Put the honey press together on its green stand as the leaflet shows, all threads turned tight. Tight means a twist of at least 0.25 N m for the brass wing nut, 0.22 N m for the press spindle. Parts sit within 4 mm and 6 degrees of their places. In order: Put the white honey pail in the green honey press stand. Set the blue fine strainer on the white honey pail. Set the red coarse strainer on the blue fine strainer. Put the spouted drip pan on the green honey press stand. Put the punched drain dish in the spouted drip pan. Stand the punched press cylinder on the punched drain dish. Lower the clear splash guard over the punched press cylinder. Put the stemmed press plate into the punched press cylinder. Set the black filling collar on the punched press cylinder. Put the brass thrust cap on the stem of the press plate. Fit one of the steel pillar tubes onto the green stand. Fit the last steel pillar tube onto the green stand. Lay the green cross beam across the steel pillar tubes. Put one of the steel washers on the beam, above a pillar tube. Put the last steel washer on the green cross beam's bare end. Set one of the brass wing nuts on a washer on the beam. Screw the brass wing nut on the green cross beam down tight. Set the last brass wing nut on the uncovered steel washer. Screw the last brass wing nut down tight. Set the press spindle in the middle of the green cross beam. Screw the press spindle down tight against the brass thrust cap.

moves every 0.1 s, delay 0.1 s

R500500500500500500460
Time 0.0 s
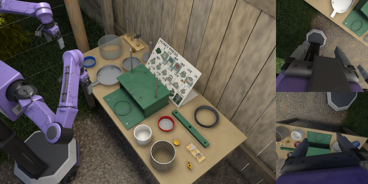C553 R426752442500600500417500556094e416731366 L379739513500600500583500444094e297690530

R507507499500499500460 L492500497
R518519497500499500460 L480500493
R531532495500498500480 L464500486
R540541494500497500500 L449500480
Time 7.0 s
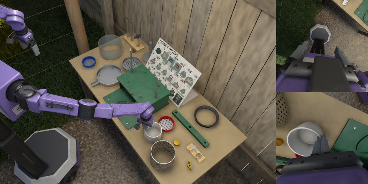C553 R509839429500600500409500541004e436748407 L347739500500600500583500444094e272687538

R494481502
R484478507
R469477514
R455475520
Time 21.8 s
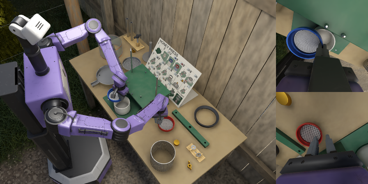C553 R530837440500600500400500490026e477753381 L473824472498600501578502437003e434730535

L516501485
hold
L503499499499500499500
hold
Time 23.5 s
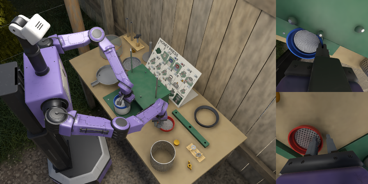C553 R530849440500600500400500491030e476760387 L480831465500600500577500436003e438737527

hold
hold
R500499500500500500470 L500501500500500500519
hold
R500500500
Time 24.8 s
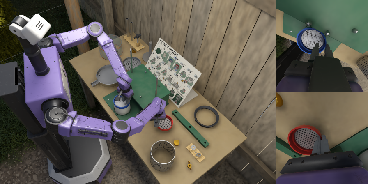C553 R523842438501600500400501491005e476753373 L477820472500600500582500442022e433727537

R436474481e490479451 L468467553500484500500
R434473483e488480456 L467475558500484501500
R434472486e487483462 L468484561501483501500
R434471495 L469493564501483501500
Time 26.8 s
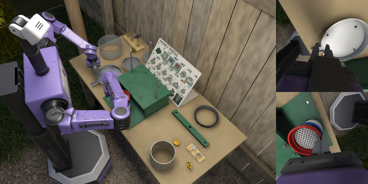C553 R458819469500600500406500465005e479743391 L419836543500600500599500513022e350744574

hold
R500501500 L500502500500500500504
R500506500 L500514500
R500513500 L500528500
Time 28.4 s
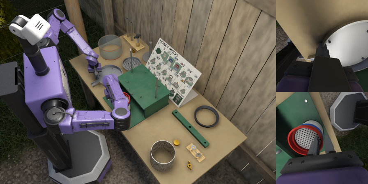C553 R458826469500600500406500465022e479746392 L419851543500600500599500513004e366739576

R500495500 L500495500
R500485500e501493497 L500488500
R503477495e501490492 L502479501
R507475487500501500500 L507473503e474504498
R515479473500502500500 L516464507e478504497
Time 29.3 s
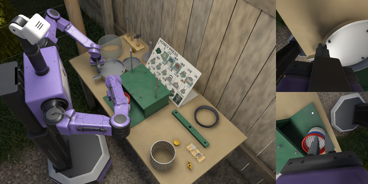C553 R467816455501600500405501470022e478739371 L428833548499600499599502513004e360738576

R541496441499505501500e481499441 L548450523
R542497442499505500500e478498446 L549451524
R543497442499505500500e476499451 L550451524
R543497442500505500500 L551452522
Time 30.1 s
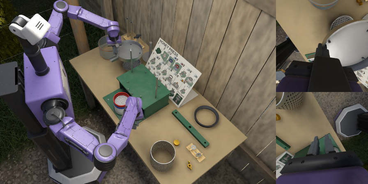C553 R496813415500600501402500481022e462738339 L462800562498600499599502513004e385720573

R537496439499505500500e476503477 L558457499
R535495438500505499500 L559460491
R533494436500505499500 L559463482
R527495443499504500500 L558468472
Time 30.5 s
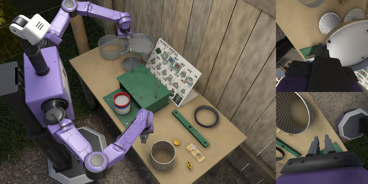C553 R507811397500600500401500486022e456739333 L479788563498600499599502513004e398715567

R519496457499503500500 L555473464
R511498474 L549478455
L540483447
R502499496 L525489439
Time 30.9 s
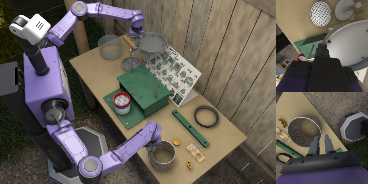C553 R515810381500600500401500490022e451738329 L498778551498600500599502513004e415713554

L509495434
L494502432
L483507433
L476513436
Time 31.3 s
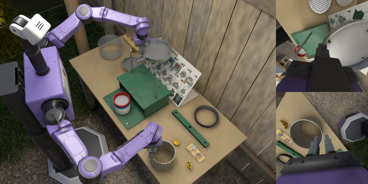C553 R516810380500600500401500490022e451738329 L503777527499600500599501513004e422711546

L472519439
L470529445
L470540455
L470550465
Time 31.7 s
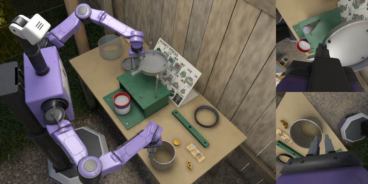C553 R516810380500600500401500490022e451738329 L495783508499600501599501513004e422711546

L471556474
L475552481
L481539487
L488523492
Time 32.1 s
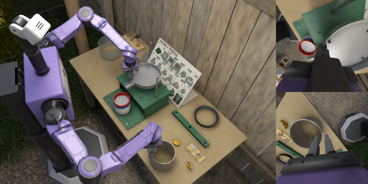C553 R516810380500600500401500490022e451738329 L485801498499600500599501513004e424717547

hold
L498502499
hold
L500499500500500498500
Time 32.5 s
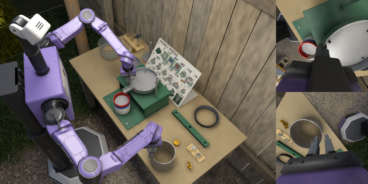C553 R516810380500600500401500490022e451738329 L482808496499600500599501513004e425720547

hold
L500498500
L500499500
L501506500501500498500
L501514500501500497500
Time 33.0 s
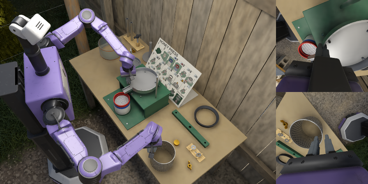C553 R516810380500600500401500490022e451738329 L482808496499600500599501513004e425720547

L501520500
L500521501
L500515501
hold
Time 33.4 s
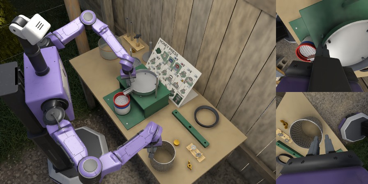C553 R516810380500600500401500490022e451738329 L483815496501600501599499513004e426724547

hold
hold
L500500500500500500513
hold
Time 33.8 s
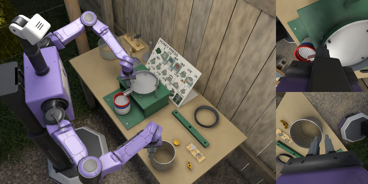C553 R516810380500600500401500490022e451738329 L483816496501600500599499513006e426724547

hold
L499500500
L499497500
L499484500
L498471501
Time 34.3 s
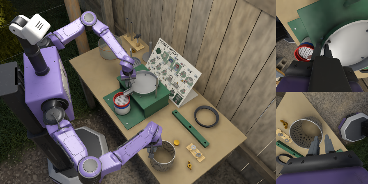C553 R516810380500600500401500490022e451738329 L483816496501600500599499513017e426724547

L493466510500499500500
L484471521500497500500
L475485537500496500500
R499499500500501500500 L469499550500495500500
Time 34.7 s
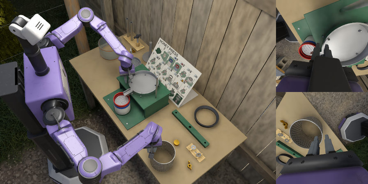C553 R516810380500600500401500490022e451738329 L480806499501600500599499514017e422718550

L468513558500494500500
L470521560500494501500
R500500500 L474527560500494501500
L478530560500494501500
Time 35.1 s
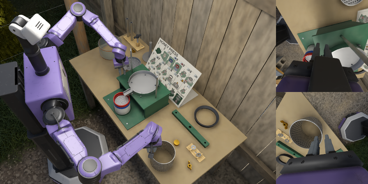C553 R515810380500600500400500491022e451738329 L470808517502600500598498521017e408718562

L484533561500494500500
L490534562500494500500
L498535563501494500500
L504534563501494500500
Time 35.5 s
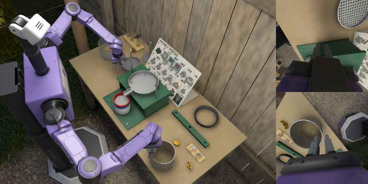C553 R516810380500600500400500491022e451738329 L464819538501600500596499527017e397724570

L508534563501495501500
L510532561500496500500
L509528552500497500500
L507522541
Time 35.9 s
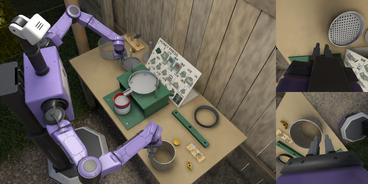C553 R516810380500600500400500491022e451738329 L466830559500600500594500533017e396730571

L505513525
R500500500
hold
hold
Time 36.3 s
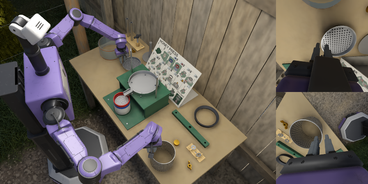C553 R516810380500600500400500491022e451738329 L468836570500600500594500535017e398734570

hold
L500513500501500500512
L500527499
L500538499
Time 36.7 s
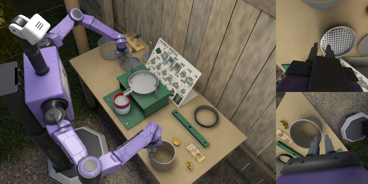C553 R516810380500600500400500491022e451738329 L468840570500600500594500535029e400736570

L500538499
L500527500
hold
hold
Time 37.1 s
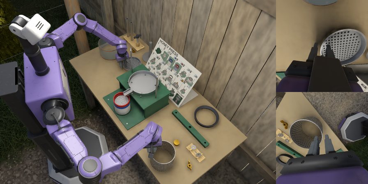C553 R516810380500600500400500491022e451738329 L468850570500600501594500535029e403741568

hold
hold
L500500500500500500470
hold
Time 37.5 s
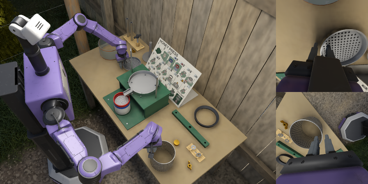C553 R516810380500600500400500491022e451738329 L468850570500600501594499535025e403742568

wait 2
L500498500
L500492500
L500482500
L501467500500501499500
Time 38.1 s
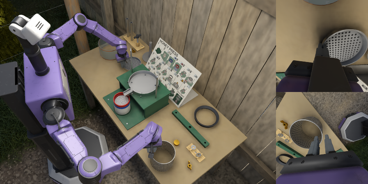C553 R516810380500600500400500491022e451738329 L468850570500600501594500535003e403741568

L503454498500502499500
L507442496500503500500
L511435493500504500500
L518433488500504500500
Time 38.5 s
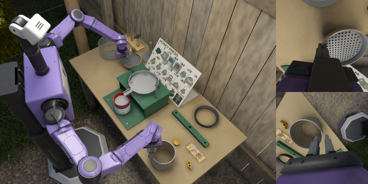C553 R516810380500600500400500491022e451738329 L469834569500600501595499533003e398732570

L525435484500504500500
L534441478500504500500
L540447473500505500500
L545455467500505500500
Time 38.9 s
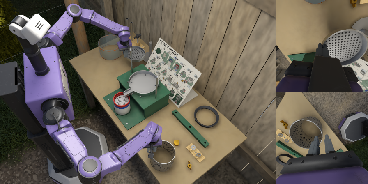C553 R516810380500600500400500491022e451738329 L476815565500600500596500529003e400725568

L547461462500504499500
L547470456500504499500
L546478451500504499500
L544485446500505499500
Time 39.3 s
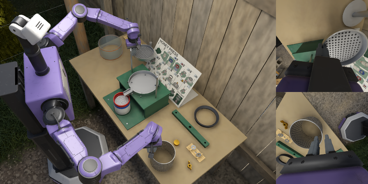C553 R516810380500600500400500491022e451738329 L492801552500600500597500524003e412720560

L540490442500505499500
L530492437500505499500
L518492434500504499500
L499495434500504499500
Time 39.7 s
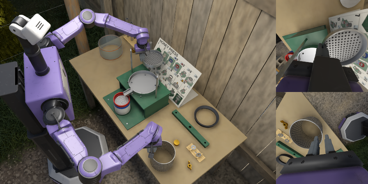C553 R516810380500600500400500491022e451738329 L507796530500600500598500517003e427721544

L482500437500504499500
L466509443500505499500
L458515449500505499500
L457518457
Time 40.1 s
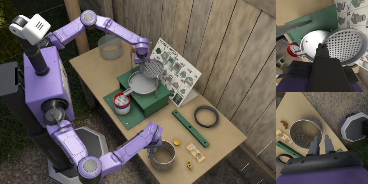C553 R516810380500600500400500491022e451738329 L503797511500600501599500513003e428718542

L462517465499503500500
L475511478
hold
hold
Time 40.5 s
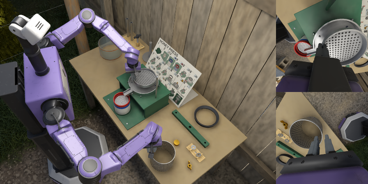C553 R516810380500600500400500491022e451738329 L490802498501600501600499509003e426717544

hold
hold
R500515500500500500514 L500507500
R501531500 L499514500500500499500
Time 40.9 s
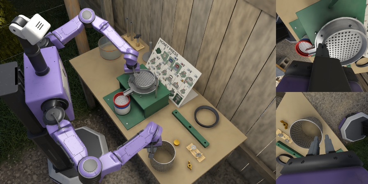C553 R516810380500600500400500491026e451738329 L489803498500600500600500509003e426717544

R501544500 L499520500
R501544500 L500522500
R500531500 L500522500500500499500
R499516500 L499520500
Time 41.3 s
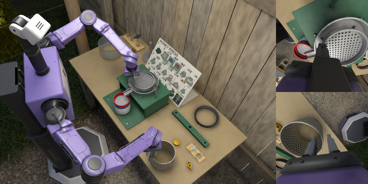C553 R516824380499600500400499491036e454741331 L489810498501600500600499509003e427720544

L499513500
hold
L500502500
hold
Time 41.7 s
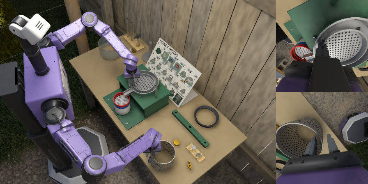C553 R516826380500600500400500491036e454741332 L488814498501600500600499509003e428723544

L500500500
hold
R500499500500500500464 L500501500500500500511
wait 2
R500500500
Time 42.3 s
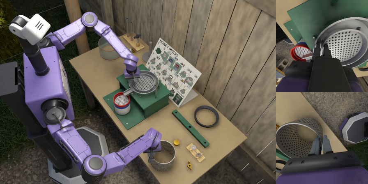C553 R516826380500600500400500491004e454741332 L489814498501600500600499509014e428723544

hold
hold
R500496500 L500494500
R500488500 L500484500
R497478507e495498496 L496476502
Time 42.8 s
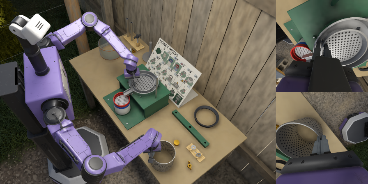C553 R516826380499600500400499491005e454741332 L489813498501600500600499509014e428722544

R492467520501499498500 L490474507
R485461535501496498500 L479476517
R481455545500493499500 L466480531
R479454551500490499500 L457485542
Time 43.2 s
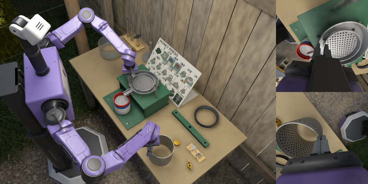C553 R513816387499600500401500489005e454740331 L485805501501600500600499509014e424718547

R478454553500489499500 L453493550
R478454554501489499500 L453499554
R478455554501489499500e519487521 L454504556
R479456555500488499500 L456506557500495501500
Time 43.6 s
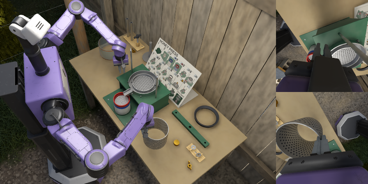C553 R505801405499600500403499477005e458736335 L469803518502600500600498509014e408714561

R480457557500488499500 L458508559500488501500
R480460559500488499500 L461510561500481501500
R480463560501489499500e523480540 L464511563500478501500
R479468561501489499500e522484543 L466512563501477501500
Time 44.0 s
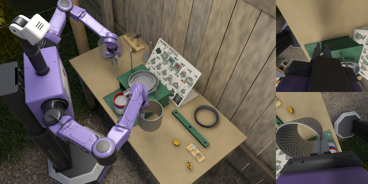C553 R498786427499600499408499462005e468728349 L454806540502600500596499526014e382720573

R478472563501489499500 L468511564501476501500
R478476564501489498500 L468511564501476501500
R479479566501489499500 L468511565500476501500
R484483567501489499500e513490560 L467511565500476501500
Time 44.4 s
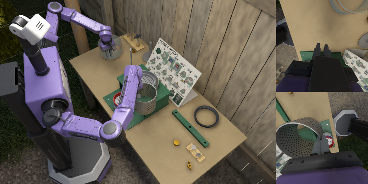C553 R491778445499600499413499452005e473723362 L445809559501600500587499549014e368727576

R490488569501491499500 L467511565500476501500
R499496570501493499500 L467511565500477501500
R507503570e501504568 L467511565500480501500
R512508566e497509566 L470509557501485501500
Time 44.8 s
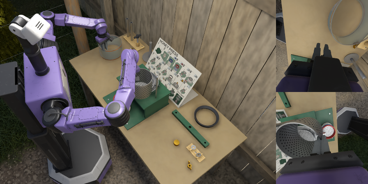C553 R488775469499600499418498443005e477720383 L434812581501600499571500570014e353741574

R514509560e493512561 L477506543
R512507544e493512546 L485504527
R508504525e495508526
Re498502509
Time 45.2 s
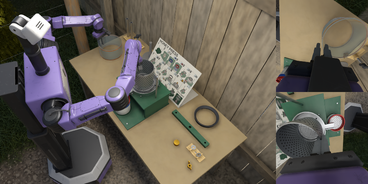C553 R492778488499600499419498442005e475724405 L427814595501600500564500577014e347749572

hold
hold
hold
hold
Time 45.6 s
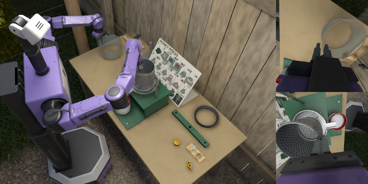C553 R493778490499600499419499442005e475724408 L427814595500600500564500577014e347749572

R500498500501500498500
R500502500 L498507500500500500519
R500508500502500498500 L497522501
R500515500 L497536501
